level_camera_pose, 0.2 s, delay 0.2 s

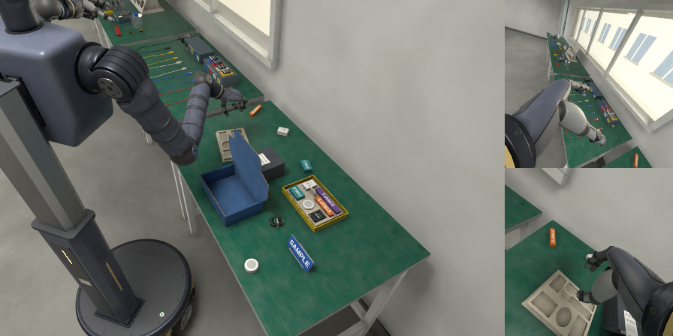R -72 797 1181, 12 99 9, 87 -15 47, 48, tips 15 12 125, 24 74 126, 6 76 125, -10 40 66, -21 39 60. L -532 433 1279, 75 50 42, 43 11 -90, 96, tips 15 12 123, 23 -106 124, 6 -106 125, -10 -40 67, -21 -39 60. Base. Camera 1753, 0 69 72, 100 -1 0
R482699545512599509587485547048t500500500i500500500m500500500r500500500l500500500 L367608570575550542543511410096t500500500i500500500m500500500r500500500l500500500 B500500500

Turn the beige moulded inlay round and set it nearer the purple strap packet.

R480718544500600500597500525023t500517500i500491500m501489500r499500500 Li499500500
